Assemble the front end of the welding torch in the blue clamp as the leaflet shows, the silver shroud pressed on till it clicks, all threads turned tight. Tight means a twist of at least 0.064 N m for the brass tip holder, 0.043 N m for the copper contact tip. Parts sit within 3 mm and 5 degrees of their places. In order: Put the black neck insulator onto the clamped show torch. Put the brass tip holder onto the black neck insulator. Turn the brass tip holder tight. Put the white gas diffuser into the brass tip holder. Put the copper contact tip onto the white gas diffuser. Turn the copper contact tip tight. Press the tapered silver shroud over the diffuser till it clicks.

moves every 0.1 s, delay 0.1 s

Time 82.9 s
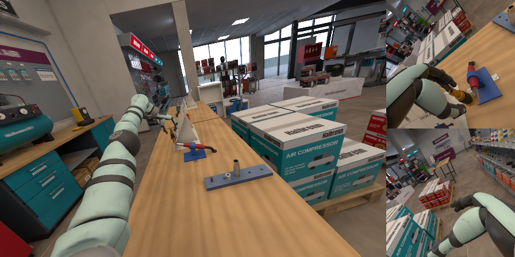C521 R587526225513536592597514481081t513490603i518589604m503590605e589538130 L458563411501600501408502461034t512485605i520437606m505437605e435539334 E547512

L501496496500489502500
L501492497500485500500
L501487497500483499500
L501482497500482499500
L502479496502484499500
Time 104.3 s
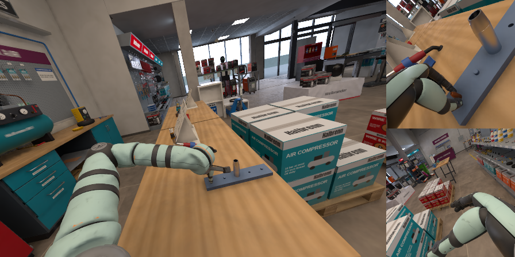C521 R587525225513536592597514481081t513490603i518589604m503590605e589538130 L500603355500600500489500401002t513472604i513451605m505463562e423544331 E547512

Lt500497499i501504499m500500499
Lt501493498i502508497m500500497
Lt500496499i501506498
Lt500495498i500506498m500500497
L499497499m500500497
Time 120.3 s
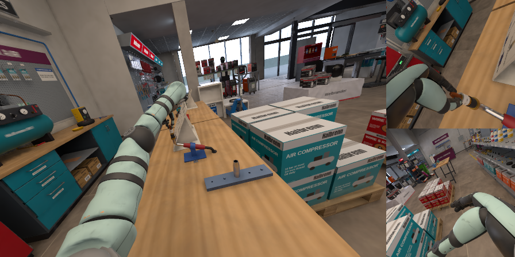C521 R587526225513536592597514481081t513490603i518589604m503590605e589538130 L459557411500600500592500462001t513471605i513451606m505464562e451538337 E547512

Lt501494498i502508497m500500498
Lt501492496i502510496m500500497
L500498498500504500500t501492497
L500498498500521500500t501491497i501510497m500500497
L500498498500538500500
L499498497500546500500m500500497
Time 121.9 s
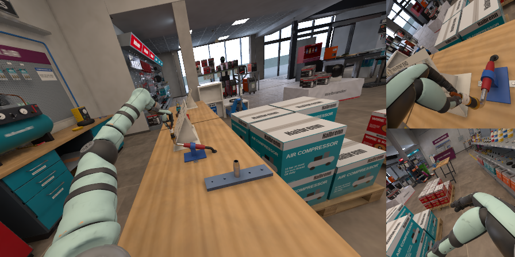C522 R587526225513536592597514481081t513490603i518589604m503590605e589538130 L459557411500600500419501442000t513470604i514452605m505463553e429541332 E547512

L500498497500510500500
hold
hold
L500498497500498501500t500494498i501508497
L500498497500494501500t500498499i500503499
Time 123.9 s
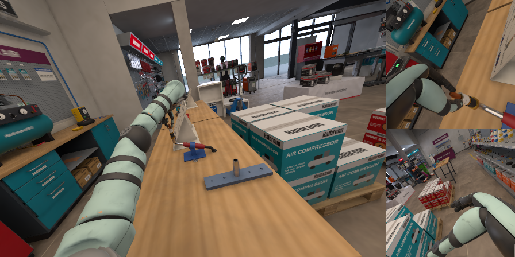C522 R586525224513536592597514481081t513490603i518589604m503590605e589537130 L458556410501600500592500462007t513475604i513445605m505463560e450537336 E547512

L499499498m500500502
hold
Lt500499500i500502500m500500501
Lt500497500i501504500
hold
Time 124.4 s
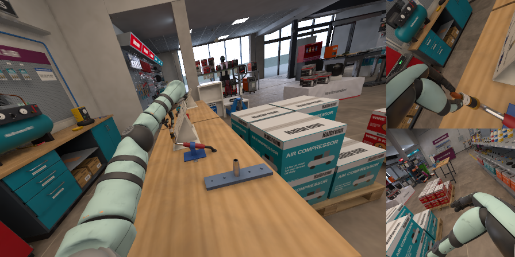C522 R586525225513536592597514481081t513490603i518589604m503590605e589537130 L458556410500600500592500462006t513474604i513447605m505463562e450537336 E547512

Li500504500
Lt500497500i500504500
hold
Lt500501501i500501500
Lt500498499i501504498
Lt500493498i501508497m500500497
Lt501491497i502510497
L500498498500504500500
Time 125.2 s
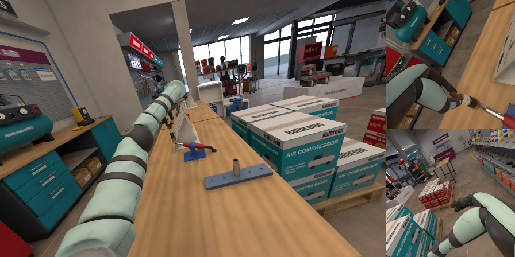C522 R586525225513536592597514481081t513490603i518589604m503590605e589537130 L458556410500600500592500461000t513470604i514452605m506463559e450537336 E547512

L500498498500521500500t501491497i502510497m500500497
L500499498500538500500
L499498498500546500500i501511496m500500497
L500498498500548500500
L501498498500549500500m500500498
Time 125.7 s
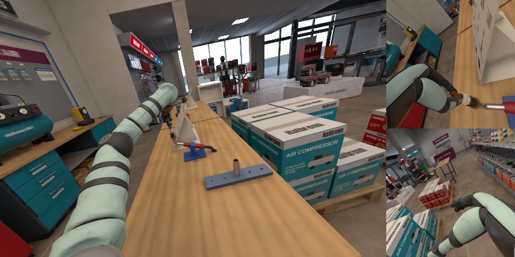C522 R586525225513536592597514481081t513490603i518589604m503590605e589537130 L458556410499600500549500413000t513469604i513452605m506463556e429539332 E547512

L501498498500549499500
L500498498500548499500m500500498
L500498498500548499500
L500498498500548499500
L500498498500548499500t501493498m500499498
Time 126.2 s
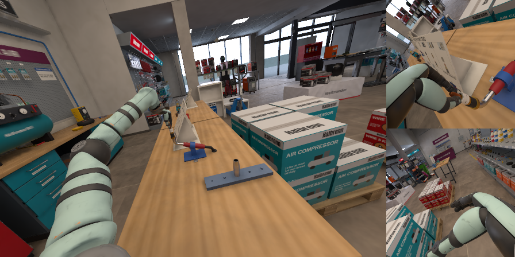C522 R587525225513536592597514481081t513490603i518589604m503590605e589537130 L459556410500600500459500409000t513469603i513451605m506463554e419538327 E547512

L500497499500548500500
L499497499500544500500
L500499497500527500500
L501499496500510500500
hold
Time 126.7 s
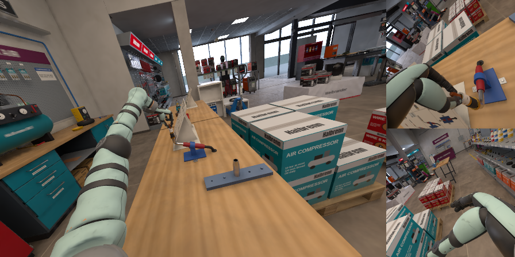C522 R586525224513536592597514481081t513490603i518589604m503590605e589537130 L458556410501600501414501449000t513470604i513452605m506462552e432540333 E547512

hold
L499498498500498501500t501494498i501508497
L499498498500494501500t500498499i500503499
L499498498500477500500t500501500i500499500e471499489
L499498498500461500500t500501500i500499500
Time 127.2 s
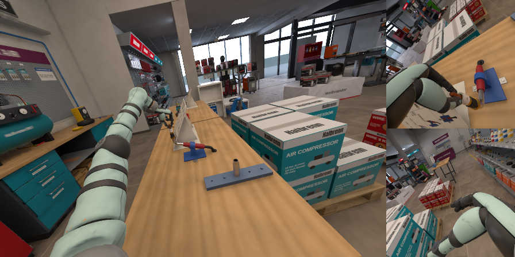C522 R586525225513536592597514481081t513490603i518589604m503590605e589537130 L458556410500600500428500430002t513471604i513451605m506462552e426540331 E547512

L499498496500454499500t500501500i500498500
L500498497500452499500t500503500i500498500
L501499499500452499500i500498499
L501499500500452499500
L500499499501452500500
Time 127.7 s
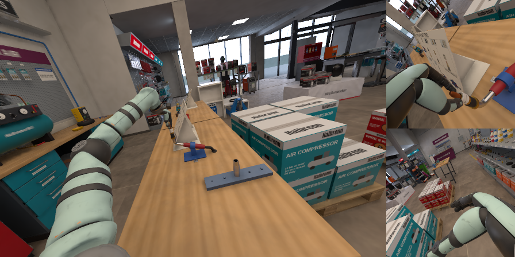C522 R587525225513536592597514481081t513490603i518589604m503590605e589537130 L459557410501600499502499400006t512474604i513448605m506462552e421538328 E547512

L500498499501452501500i499499500m500501504
L500498499500452500500t500501500m500501503
L500498498500452500500m500501506
L500498498500452501500i500499500
L500498499500455502500
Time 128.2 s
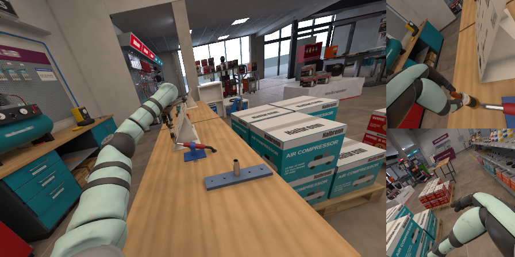C522 R587525225513536592597514481081t513490603i518589604m503590605e589537130 L458557410502600500580498440007t512475604i513446605m506464558e440539336 E547512

L501498498500472502500m500500502
hold
Lm500500502
hold
Lm499500502
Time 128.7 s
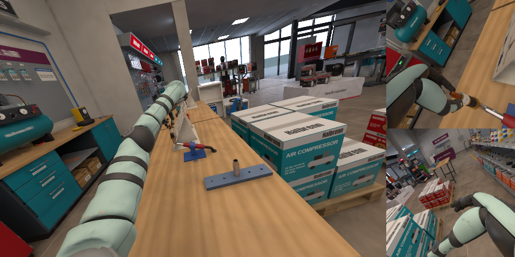C522 R586525225513536592597514481081t513490603i518589604m503590605e589537130 L459556410500600500592500461007t512475604i513445605m506464561e450538337 E547512

hold
Lt500497500i500504500m500500502
hold
hold
Lt500497500i500504500
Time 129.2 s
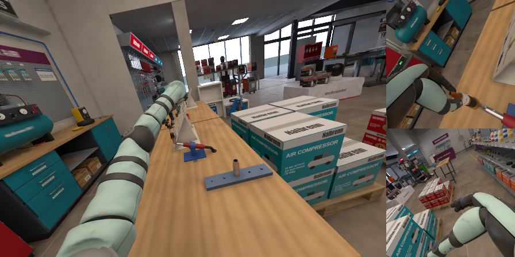C522 R587525225513536592597514481081t513490603i518589604m503590605e589537130 L459556410500600500592500461003t513472604i513449605m506464563e450538337 E547512

hold
Lt500497500i500503500
Lt500499500i500503499m500500499
Lt501495498i501507497m500500498
Lt501492497i502510496m500500497
Li502509497
L500498498500511500500t501491497i502509497m500500497e485500498
L500498498500530500500i501509497
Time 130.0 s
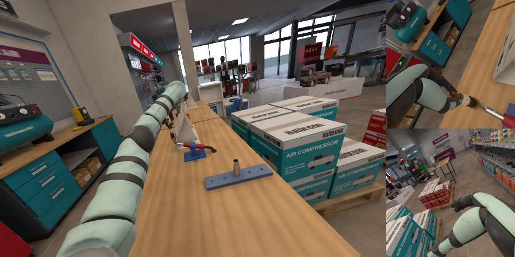C522 R587525225513536592597514481081t513490603i518589604m503590605e589537130 L459557411500600500591500459000t513469603i514451605m506464560e447538336 E547512

L499498498500543500500t501492498m500500497
L499498498500548499500t501494498i501509497
L500498498500549499500t501492498m500500497
L500498498500549500500i502510497
L500497498500548500500t500493498m500500498
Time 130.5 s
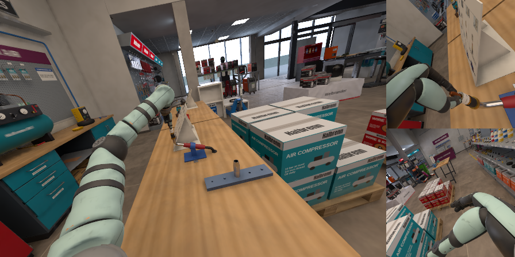C521 R587526225513536592597514481081t513490603i518589604m503590605e589538130 L459557410500600500531500405000t514469604i513451605m506463556e424540330 E547512

L500497499500548499500i502511496m500500498
L500498499500549499500
L500497499500548499500
L500497498500548499500i501510496m500499499
L499497499500548499500
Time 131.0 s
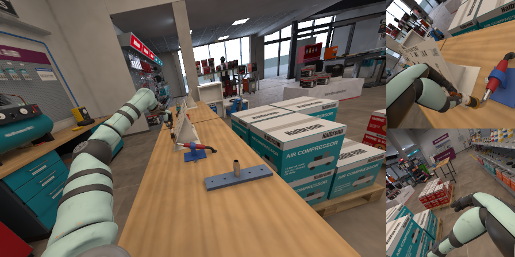C521 R587526225513536592597514481081t513490603i518589604m503590605e589538130 L459557411500600500436500423000t513469604i514451605m506463553e422541330 E547512

L500498498501537500500
L501499496501518500500
hold
hold
L500498498
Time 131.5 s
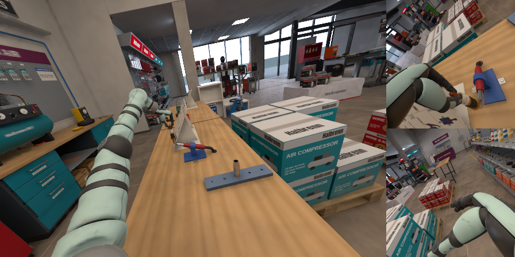C521 R587526225513536592597514481081t513490603i518589604m503590605e589538130 L459557410501600501414502449000t513469604i513452605m506462553e432541334 E547512

hold
hold
L500498497500498501500t500496499i501505499
L500498498500494501500t500501500i500501500
L499497498500478500500i500499500e473498489
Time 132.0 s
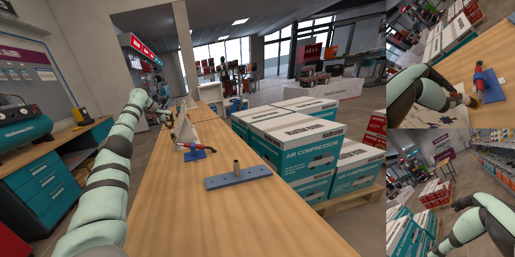C521 R587526225513536592597514481081t513490603i518589604m503590605e589538130 L459557411500600500415500447000t513470604i513451605m506462553e431541333 E547512

L499497498500461500500t501502500i500498500
L500499497500454499500i500498500
L500499498501453499500t500502500i500498500
L500499499500453499500i500499499
L501498499500453499500
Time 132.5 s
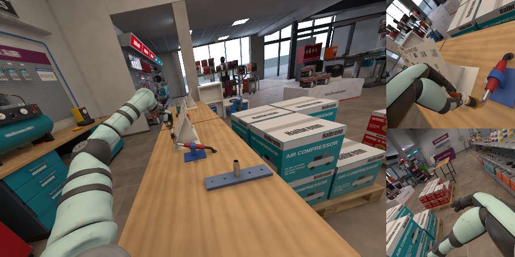C521 R587526225513536592597514481081t513490603i518589604m503590605e589538130 L459557411500600500475500403004t513472604i513448605m506462553e419539328 E547512

L501498499500452500500t500501500
L500498499500452500500t500501500i500499500m500500503
L500498498501452500500t500502500m500500504
L500498498500452501500i500498501m500502505
L500498498499452501500i499499501m499501505
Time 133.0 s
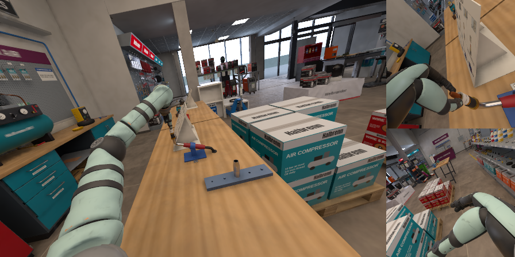C521 R587526225513536592597514481081t513490603i518589604m503590605e589538130 L459557411502600500561499421006t513474604i513447605m506463556e435540335 E547512

L500498499500455501500m499500504
L500498498500473502500m500499504
L500498497500491502500m500500502
L499498497m500500502
L499499497500500500500
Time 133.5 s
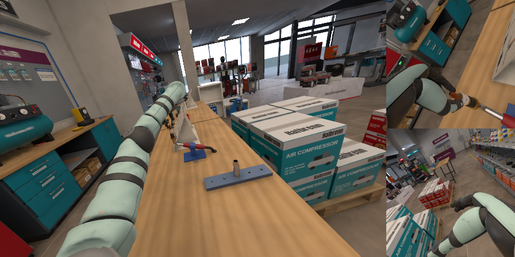C521 R587526225513536592597514481081t513490603i518589604m503590605e589538130 L459557411500600501592500462007t513475604i513446605m505464562e450538337 E547512

hold
hold
L500498498t500499501i501503500
Lt500496501i501506500
Lt500496500
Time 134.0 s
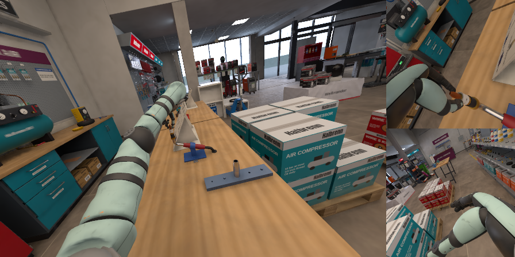C521 R587526225513536592597514481081t513490603i518589604m503590605e589538130 L459557411500600501592500462006t513475605i513447606m505464562e450539337 E547512

Lt500498500i500502500
Lt500495498i500505498m500500499
Lt500492497i501509496m500500497
L500499498500503500500t501490497i502510496
L500498498500520500500m500500497
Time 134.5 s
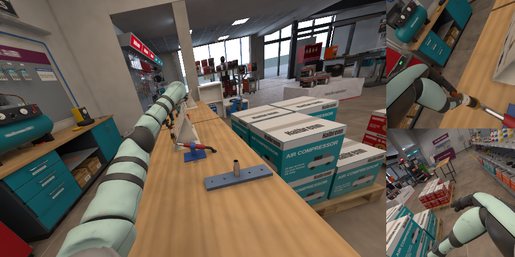C521 R587526225513536592597514481081t513490603i518589604m503590605e589538130 L459557411500600500592500460000t513470604i513452605m505463560e449539337 E547512

L500498498500539500500m500500497e453502493
L499498498500547500500i501510497
L499498498500548500500m500500497
L500498499500548499500
L500498498500549499500
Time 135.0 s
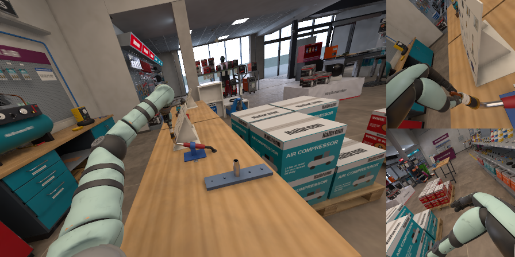C522 R587525225513536592597514481081t513490603i518589604m503590605e589538130 L459557410500600500532500405000t513469604i513451605m505463556e425539331 E547512

L500498498500549499500m500500498
L500498499500548500500
L500497499500548500500
L500498498500549499500t501493498i502511496m500499498
L500498499500548499500
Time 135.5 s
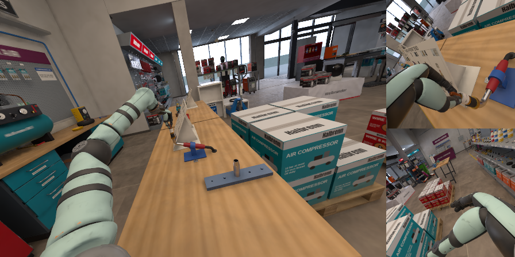C522 R587525225513536592597514481081t513490603i518589604m503590605e589538130 L458557410500600500436500423000t513469604i513451605m505462554e421539328 E547512

L500497499500544500500
L501498497501528500500
hold
L499498497500501501500
hold
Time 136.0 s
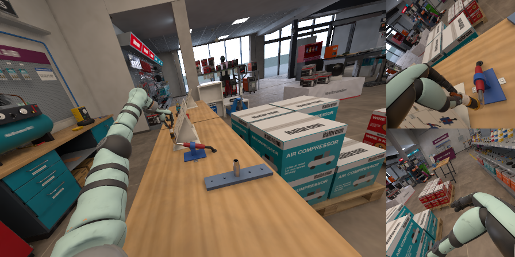C522 R587525225513536592597514481081t513490603i518589604m503590605e589537130 L459557410501600501414501449000t513470604i514452605m505462553e432540334 E547512

hold
Lt500493498i501507498
L499498498500494500500t500498499i500502499
L499497498500477500500t500501500i500499500
L500498497500461500500t500501500i500499500
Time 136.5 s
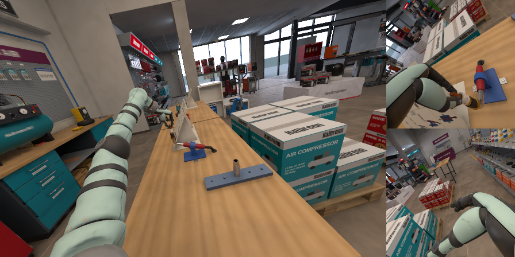C522 R587525225513536592597514481081t513490603i518589604m503590605e589537130 L458556410500600500423500436001t513471604i513451605m505462553e426541331 E547512

L500498497500454500500t500502500i500498500
L500498498500453499500t500503500i500498500
L501498499501453499500t500504500i500498499
L500498499501452500500i500498499
L500499499500452500500m500500501e520501511
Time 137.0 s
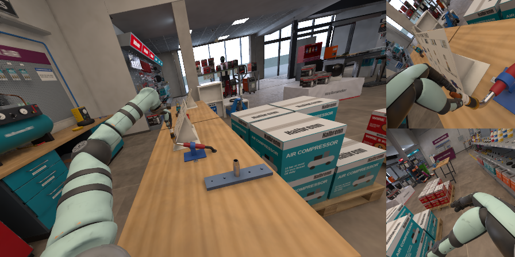C521 R587525225513536592597514481081t513490603i518589604m503590605e589537130 L459557410500600500502500400007t513475604i513448605m505462553e421539328 E547512

L500498499500452500500i499499500m500499503
L500498498500452500500m500501505
L500499498500452500500i500499501m500503505
L500498499500452501500m500501505
L501498499500456502500m500500504
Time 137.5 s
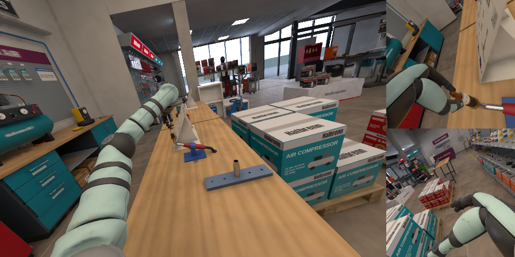C521 R587526225513536592597514481081t513490603i518589604m503590605e589538130 L459557411502600500580498441007t513475604i513445605m505464559e441540336 E547512

L501498497500473502500m500499503
L500498497500491501500
Lm500500501
Lm500500501
hold
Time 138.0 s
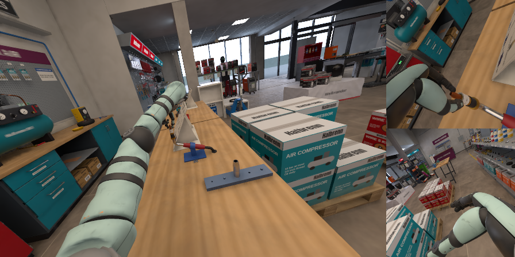C521 R587526225513536592597514481081t513490603i518589604m503590605e589538130 L459557411501600501592500461008t513475604i513445606m505463562e450538337 E547512

hold
Lt500495500i500506500
hold
Li500506500
Li500503499
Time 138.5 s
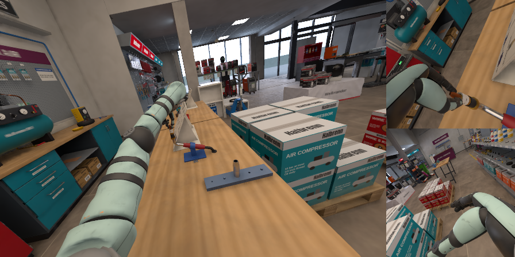C521 R587526225513536592597514481081t513490603i518589604m503590605e589538130 L459557411501600500592500461001t513471604i513450606m505463562e450538337 E547512

Lt500495498i501507497m500500499
Lt501491497i502510496m500500497
L500498498500511500500t501491496i502510496
L500498498500530500500t501491497m500500497
L499498497500543500500m500500497
L499497497500548500500t501493498i501509497
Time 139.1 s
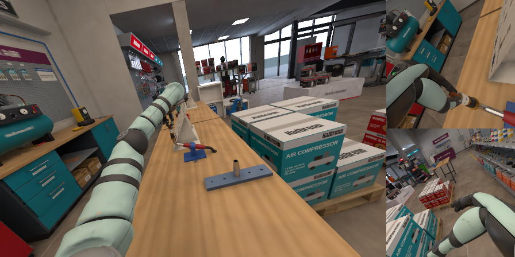C521 R587526225513536592597514481081t513490603i518589604m503590605e589538130 L459557411500600500577500436000t513470604i514452605m506463559e436540335 E547512

L500497498500549500500t500492498i501510497m500500497
L500497498500549499500
L500497498500548499500m500500498
L500497498500548499500i502511496m500500498
L500498498500549499500
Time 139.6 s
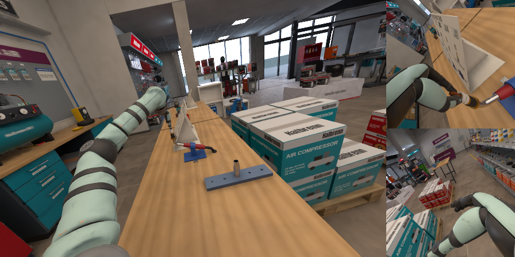C521 R587526225513536592597514481081t513490603i518589604m503590605e589538130 L459557410499600500486499401000t514469604i513451606m506463555e420539328 E547512

L500498499500548499500e504500502
L499497499500548499500m500499498
L499496499501548499500
L500498498501537500500
L501499497500518500500
